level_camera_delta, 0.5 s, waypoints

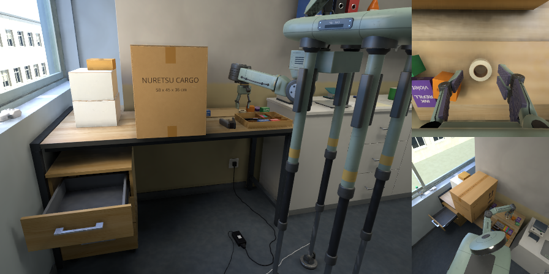R 271 388 1790, -1 100 0, -97 -1 -25, 70. Base. Camera 1194, 1 33 94, 100 -2 0

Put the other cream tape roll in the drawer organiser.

R500519500500500500500
